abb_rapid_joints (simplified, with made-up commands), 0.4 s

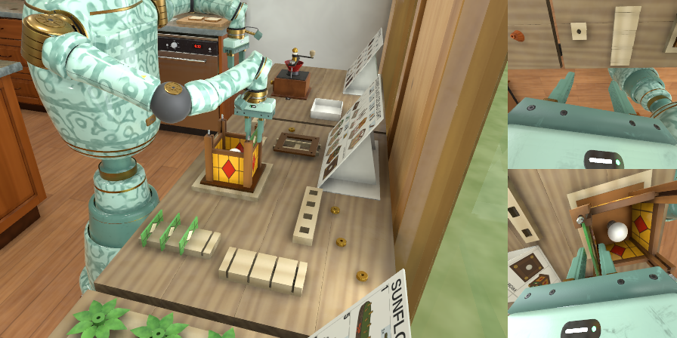R joints 74 5 -75 77 107 -120 19, 479 16 961, 0 0 -100, -100 0 0, 24. L joints 97 94 -93 133 123 -108 -121, 305 401 1041, 2 1 -100, -24 -97 -1, 64. Torso joints 375. Base. Camera 736 -993 1468, -21 83 -51, 97 26 3
T_ROB_R: MoveAbsJ [73.6,5.1,-75.2,77.4,106.8,-119.6,18.8], v10, fine, tool0;
T_ROB_R: g_MoveTo 23.7;
T_ROB_L: MoveAbsJ [97.2,94.5,-93.0,133.1,122.6,-108.1,-120.8], v10, fine, tool0;
T_ROB_L: g_MoveTo 64.4;
Set_torso [375.0];
Set_base [0.0,0.0,0.0];

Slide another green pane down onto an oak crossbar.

T_ROB_R: MoveAbsJ [75.0,5.3,-74.6,78.4,109.2,-121.5,20.5], v20, fine, tool0;
T_ROB_L: MoveAbsJ [97.2,94.5,-92.9,133.2,122.7,-108.1,-120.8], v10, fine, tool0;
